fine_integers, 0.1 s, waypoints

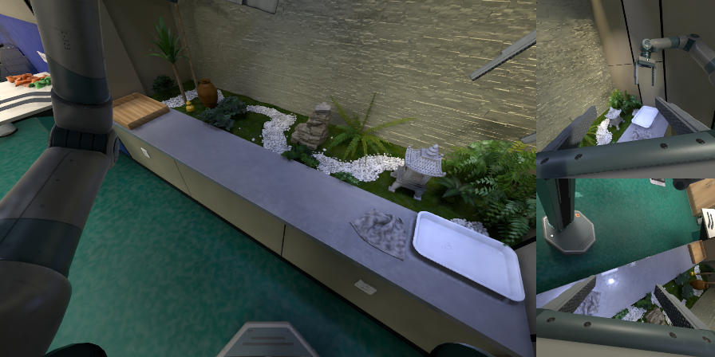R 462 -417 1350, 20 52 -83, 80 40 45, 128. L 540 3 1491, 11 -96 -25, -99 -9 -9, 128. Base. Head 0 47. Camera 135 -2 1510, 68 0 -73, 0 -100 0
46187,-41719,134956,-14206,-25584,-8916,12800,54045,298,149109,14310,-14108,12113,12800,0,0,0,-4,8196

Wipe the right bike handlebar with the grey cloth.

48667,-41327,133133,-17884,-20545,-10962,12800,54046,307,149117,14301,-14106,12131,12800,-3,3,-3,-8,8196
